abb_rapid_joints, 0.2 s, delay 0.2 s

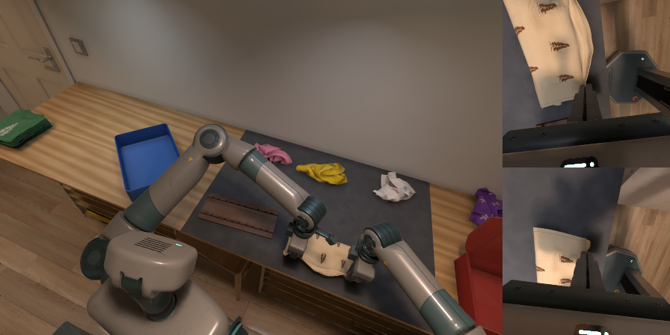R joints 132 66 -121 124 -72 88 -46, 461 -372 948, 0 0 -100, -99 -15 0, 3. L joints 117 -8 -98 95 116 -77 17, 431 -184 947, 0 1 -100, -99 -14 0, 3. Torso joints 572. Base. Camera -1 -242 1820, 59 33 -74, 52 -85 3
T_ROB_R: MoveAbsJ [132.2,66.0,-120.9,123.6,-72.1,88.3,-45.6], vmax, fine, tool0;
T_ROB_R: g_MoveTo 2.6;
T_ROB_L: MoveAbsJ [116.9,-8.1,-98.4,95.4,116.1,-76.9,16.5], vmax, fine, tool0;
T_ROB_L: g_MoveTo 2.8;
Set_torso [571.6];
Set_base [0.0,0.0,0.0];

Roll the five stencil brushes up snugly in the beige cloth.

T_ROB_R: MoveAbsJ [130.3,66.3,-123.1,124.8,-75.0,85.2,-45.2], vmax, fine, tool0;
T_ROB_R: g_MoveTo 4.6;
T_ROB_L: MoveAbsJ [115.5,-8.5,-100.9,96.6,114.3,-74.1,17.4], vmax, fine, tool0;
T_ROB_L: g_MoveTo 5.4;
